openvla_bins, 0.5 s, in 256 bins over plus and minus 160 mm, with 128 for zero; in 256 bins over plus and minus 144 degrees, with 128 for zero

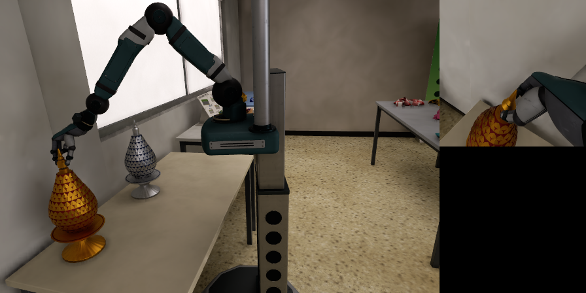R -548 51 955, -5 100 -5, -97 -4 22, 15, tips 16 25 124, 15 65 126, 6 45 62. Base. Camera 677, -6 -95 -31

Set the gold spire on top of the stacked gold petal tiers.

128 132 129 128 128 128 1 127 129 128 128 128 128 128 128 128 128 128 128
